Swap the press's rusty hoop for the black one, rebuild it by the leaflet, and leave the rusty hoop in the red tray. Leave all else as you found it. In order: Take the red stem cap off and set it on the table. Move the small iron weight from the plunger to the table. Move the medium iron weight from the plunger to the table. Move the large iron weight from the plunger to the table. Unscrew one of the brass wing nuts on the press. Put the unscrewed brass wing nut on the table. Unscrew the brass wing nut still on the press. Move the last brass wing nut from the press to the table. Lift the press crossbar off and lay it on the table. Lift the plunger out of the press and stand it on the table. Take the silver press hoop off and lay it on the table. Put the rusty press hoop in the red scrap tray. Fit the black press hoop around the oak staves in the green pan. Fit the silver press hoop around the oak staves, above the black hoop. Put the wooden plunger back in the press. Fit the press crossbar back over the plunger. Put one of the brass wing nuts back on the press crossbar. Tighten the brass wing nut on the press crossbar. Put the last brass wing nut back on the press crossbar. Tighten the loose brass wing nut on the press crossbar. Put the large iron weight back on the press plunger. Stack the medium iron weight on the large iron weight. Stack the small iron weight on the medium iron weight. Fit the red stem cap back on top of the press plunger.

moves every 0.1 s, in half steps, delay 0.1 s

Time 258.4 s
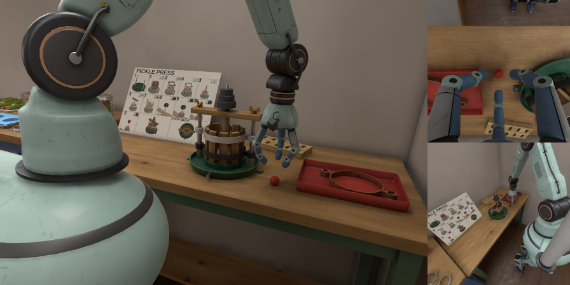C519 R542569422500600500441500580045t500469647i526515647m474515647e498436397

hold
R505518511
R509536523
R510548528
R509550521
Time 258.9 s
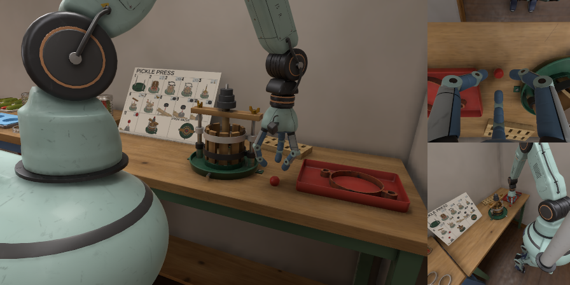C519 R543573424500600500441500580045t500469647i526515647m474515647e500439400

R507546511
R501542504t500505500i496497500m505498500
R500536502
R500526500t500505500i496497500m505497500
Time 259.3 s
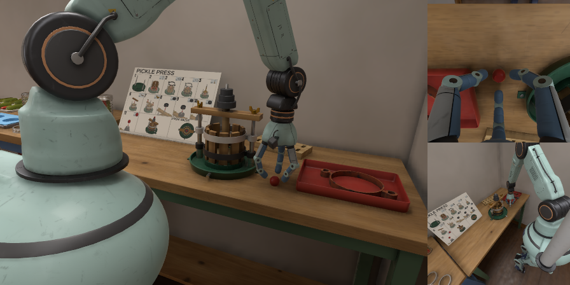C519 R544583427500600500441500580044t500470647i526515647m474515647e505447404

R500514500t500505500i495498500m504497500
Rt500505500i495498500m504497500
Rt500505500i495498500m505497500
Rt500505500i496497500m505497500
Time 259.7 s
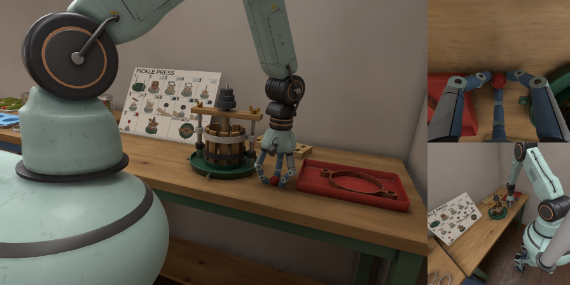C519 R544586427500600500441500580030t500477647i520512647m480511647e507449405

Rt500505500i496497500m505497500
Rt500500499i500499500m505497500
Rt500503498i496497498m504498498
Rt500508496i490494495m508495495
